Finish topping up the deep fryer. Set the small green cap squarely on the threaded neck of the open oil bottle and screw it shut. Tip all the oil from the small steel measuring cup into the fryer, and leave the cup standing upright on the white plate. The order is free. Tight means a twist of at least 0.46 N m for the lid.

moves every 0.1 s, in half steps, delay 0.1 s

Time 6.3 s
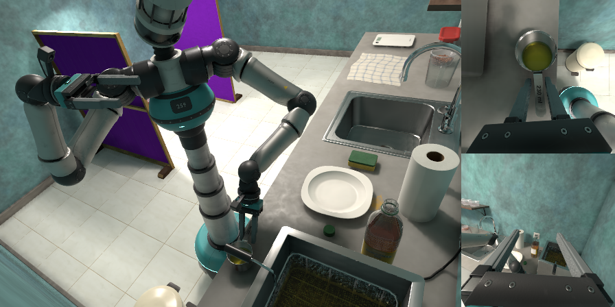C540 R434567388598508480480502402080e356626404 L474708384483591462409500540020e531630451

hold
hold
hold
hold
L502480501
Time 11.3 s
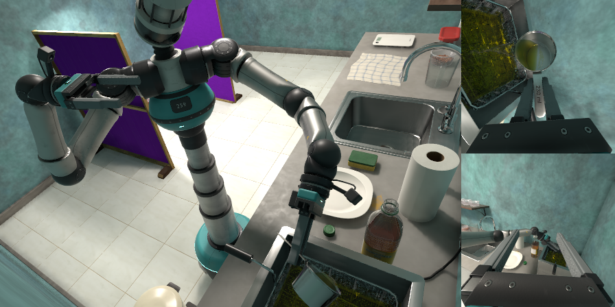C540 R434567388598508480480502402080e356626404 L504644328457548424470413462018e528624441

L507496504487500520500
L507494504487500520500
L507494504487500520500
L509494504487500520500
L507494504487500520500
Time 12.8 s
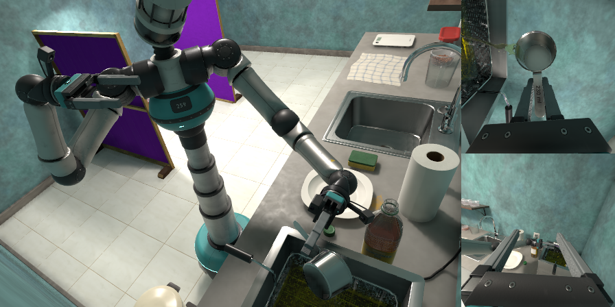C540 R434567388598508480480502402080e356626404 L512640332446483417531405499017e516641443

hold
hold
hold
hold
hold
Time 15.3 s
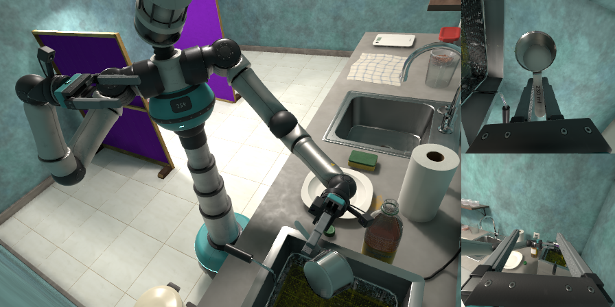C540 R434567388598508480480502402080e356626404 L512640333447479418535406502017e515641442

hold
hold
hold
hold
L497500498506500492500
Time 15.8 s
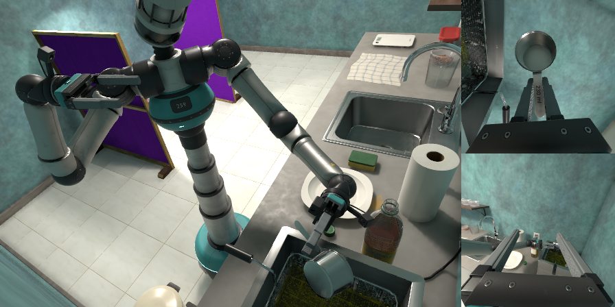C540 R434567388598508480480502402080e356626404 L512640333447479418535406502017e515641442

L492500494511500481500
L488502492517500471500
L482504491523500462500
L481506489526500457500
L482508488527500456500
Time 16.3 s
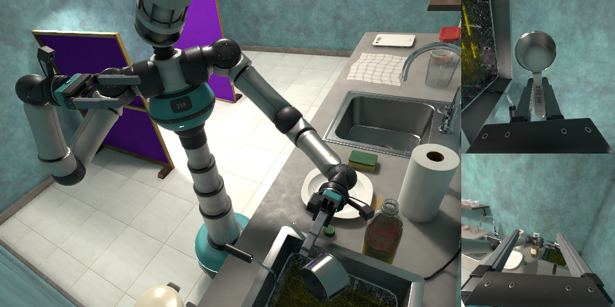C540 R434567388598508480480502402080e356626404 L509641331445505417511401487017e523636445

L483510489529500457500
L485512490529500457500
L487510491527500456500
L486508493527500456500
L488508492527500456500
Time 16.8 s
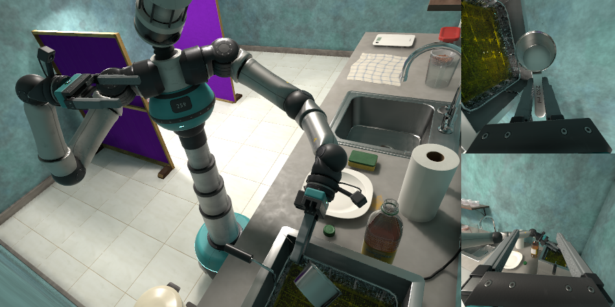C540 R434567388598508480480502402080e356626404 L504644328456547424471412462017e528620440

L494506498529500457500
L519502532531496458500
L543500569532492459500
L558500597533490462500
L561502606534488463500
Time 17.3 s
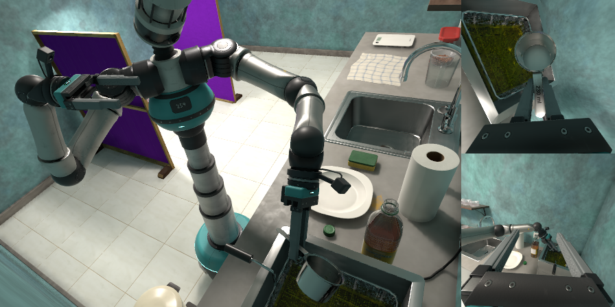C540 R434567388598508480480502402080e356626404 L509645337485579441443444440017e531608439

L561506613533482465500
L559508617533480465500
L557512620532476466500
L553516622530472470500
L550524623524470475500
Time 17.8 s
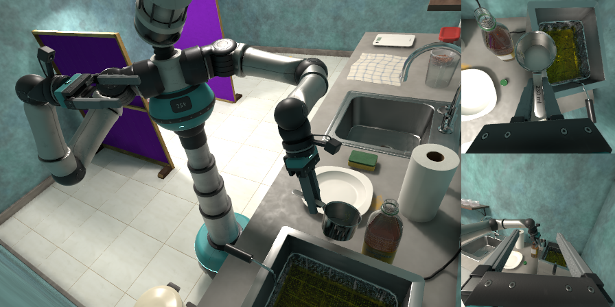C540 R434567388598508480480502402080e356626404 L526647368523592467445485418017e539603450

L546530622518468481500
L540540620512464489500
L533548616505460496500
L528560610502458501500
L523572602502458501500
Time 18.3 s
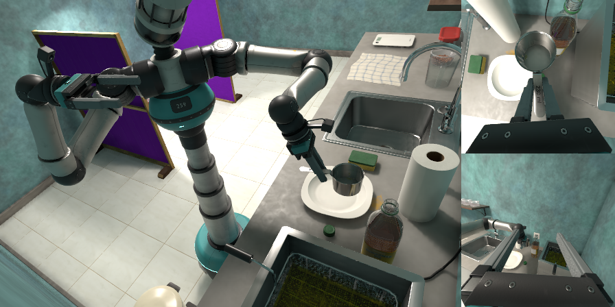C540 R434567388598508480480502402080e356626404 L537657400542590489475499403017e546605468

L518586589502458501500
L512598573500458500500
L508608556500462500500
L505612542500468500500
L501606527500478500500
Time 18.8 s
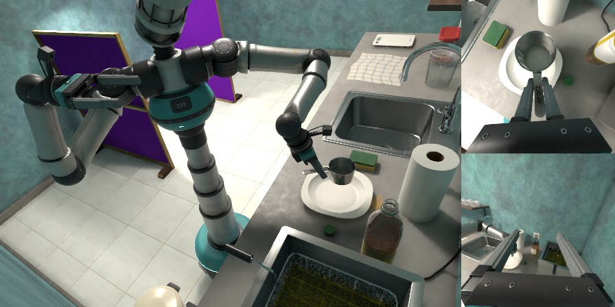C540 R434567388598508480480502402080e356626404 L541680419542591504509500400017e547610475

L499592516500486500500
L498568506
L499546502
L499526502
L499512502
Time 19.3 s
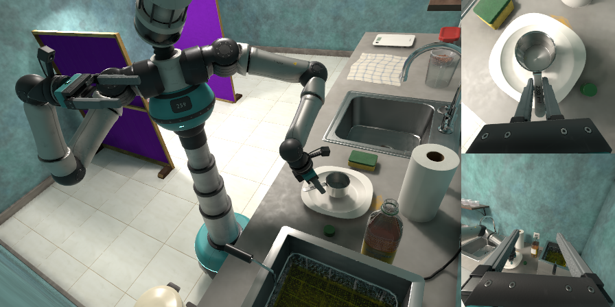C540 R434567388598508480480502402080e356626404 L541703423541591509521500402017e544619473

L500504500
hold
hold
hold
hold
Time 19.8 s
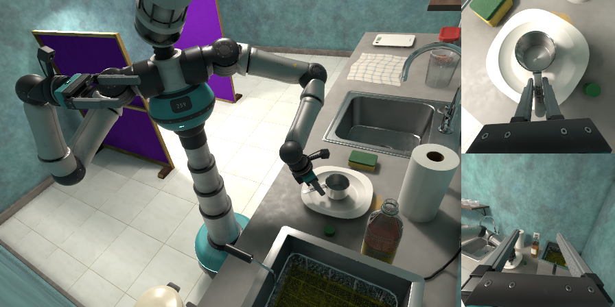C540 R434567388598508480480502402080e356626404 L541704423541591509521500402017e544620473

hold
hold
hold
L501502498
L501508498
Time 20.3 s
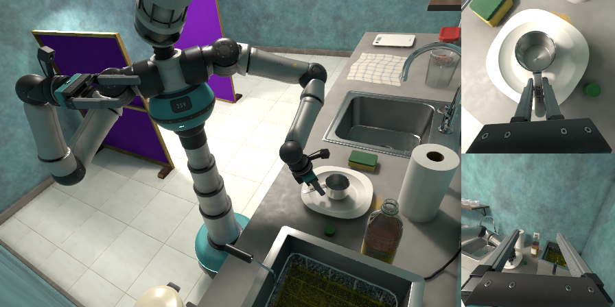C540 R434567388598508480480502402080e356626404 L541704423541591509521500402017e544620473

L500512500
L499512502
L499510502
L500510500
L500512500e498502492
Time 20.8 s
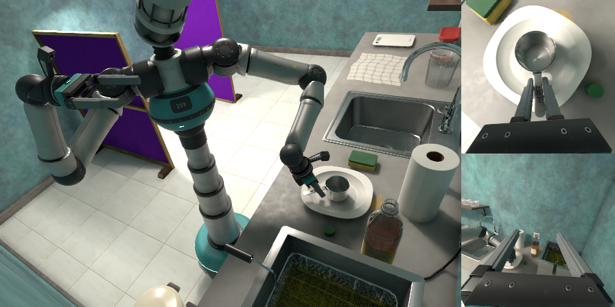C540 R434567388598508480480502402080e356626404 L541707423541591509521500402017e543621472

L500512500e498502492
L500498500e499502502
hold
hold
L499500502
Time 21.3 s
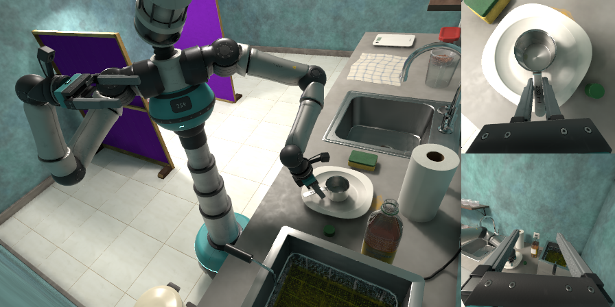C540 R434567388598508480480502402080e356626404 L541707423541591509521500402017e543621472

hold
hold
hold
hold
hold
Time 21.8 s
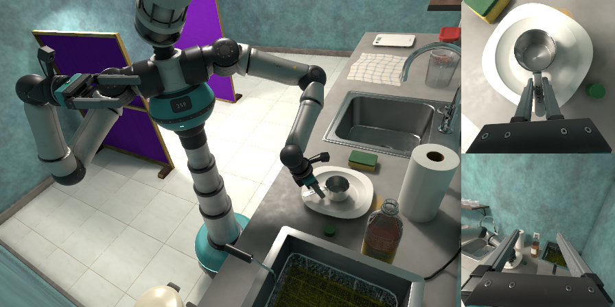C540 R434567388598508480480502402080e356626404 L541707423541591509521500402017e543621472

hold
hold
hold
hold
hold
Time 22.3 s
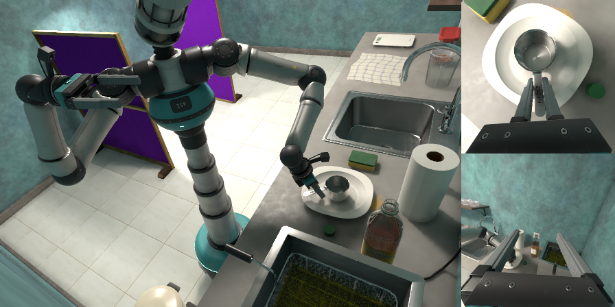C540 R434567388598508480480502402080e356626404 L541707423541591509521500402017e543621472

hold
L500500500500500500516
hold
hold
hold
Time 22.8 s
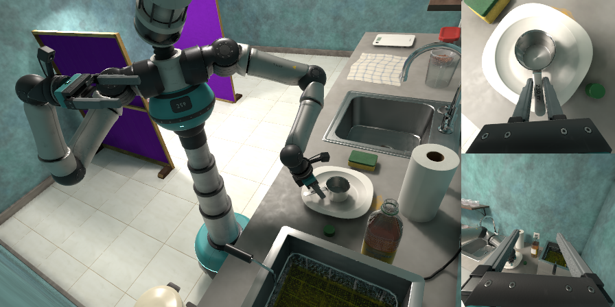C540 R434567388598508480480502402080e356626404 L541707423541591509521500402031e543621472

hold
hold
L498494499
L493472496
L489446491500500500503
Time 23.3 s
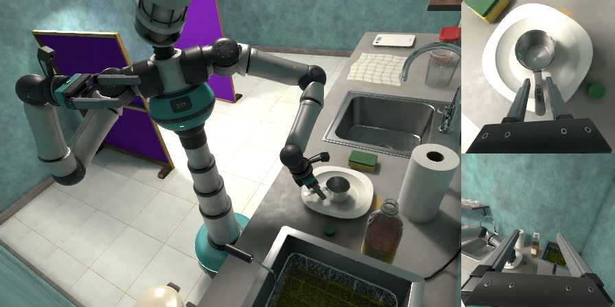C540 R434567388598508480480502402080e356626404 L541706423541591509521500402033e543620472

L490422486500502500500
L494404479500508500500
L501394474500518500500
L505390467500526500504
L509390461500530500500
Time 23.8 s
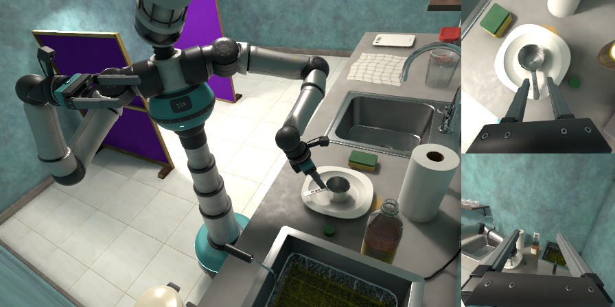C540 R434567388598508480480502402080e356626404 L540682418542591504511499401040e546611474

L513394458503532499505
L517396453503534499500
L521398447500536500504
L526404440500540500500
L529410435500544500506e499470480
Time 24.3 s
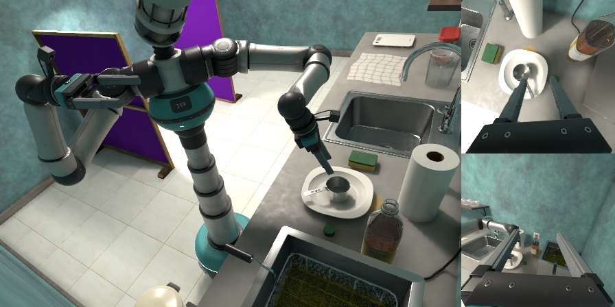C540 R434567388598508480480502402080e356626404 L544653405541591491479500402049e547604471

L532416427500548500500e498468477
L536424421500550500505e494478469
L538440417500550500500e491486463
L539460420498548499504
L538478425498546499500
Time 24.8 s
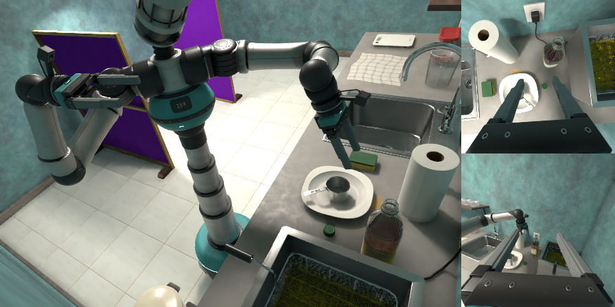C540 R434567388598508480480502402080e356626404 L553633384533591475439500421064e545598462

L535494430498544499500
L529510438498538499500
L523520451499532497500
L518524466499524497500
L512522479498516499500
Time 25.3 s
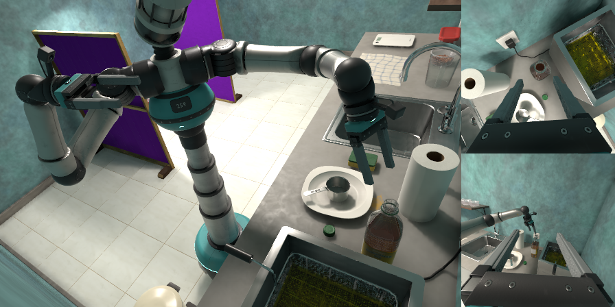C540 R434567388598508480480502402080e356626404 L561633368523591464415500447064e542598454

L505516489500510500500
L501508496
hold
hold
hold
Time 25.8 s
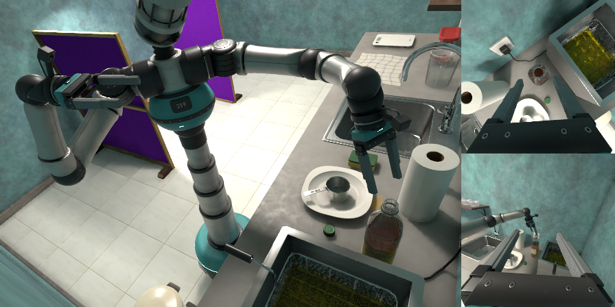C540 R434567388598508480480502402080e356626404 L562636366520591463412500452064e541599453

L503514492500500500497
L507532483500500500494
L510546478500502500500
L510550478498502499496
L509546482
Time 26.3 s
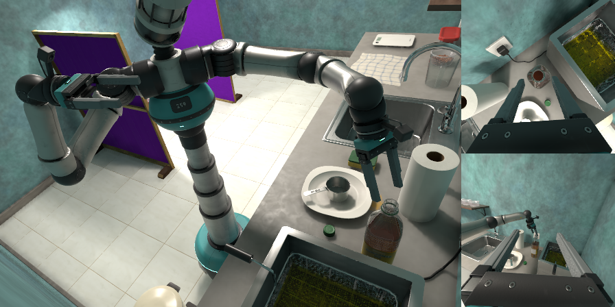C540 R434567388598508480480502402080e356626404 L564643362520591463412500453055e539602450

L506540487
L503530492
L502520497
L501508498
L500502500500500500497
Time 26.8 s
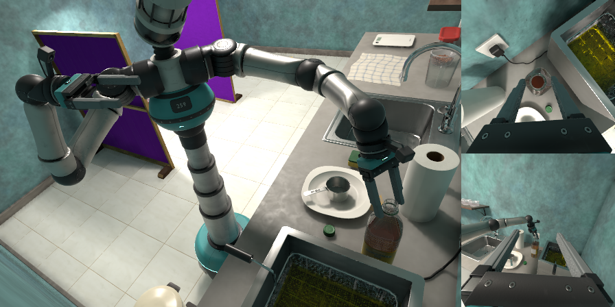C540 R434567388598508480480502402080e356626404 L565652360520590462412500453054e538605448

hold
L500500500500500500492
hold
L500500500500500500492
hold
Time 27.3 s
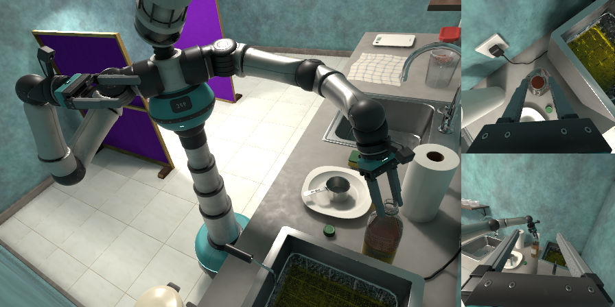C540 R434567388598508480480502402080e356626404 L565652359520590462412500453039e538605448

L500500500500500500492
hold
L500500500500500500492
hold
hold
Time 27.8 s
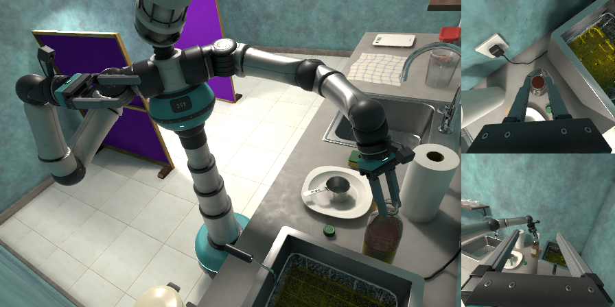C540 R434567388598508480480502402080e356626404 L565652360520590462412500453032e538605448

hold
L497486501
L492472502
L474456509
L455450520497500501500
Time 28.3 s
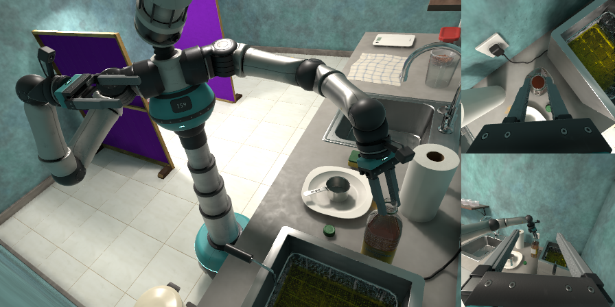C540 R434567387598508480480502402080e356626404 L564650360520591463412501453032e539603449

L439454529
L432468534
L423480535
L418488539
L413490543
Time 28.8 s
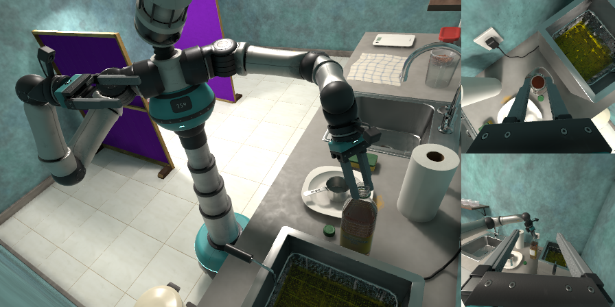C540 R434567387598508480480502402080e356626404 L546642369520590462412500453032e543602458

L411492544
L409496543
L411498544
L412500542e499498497
L415504541e494496487
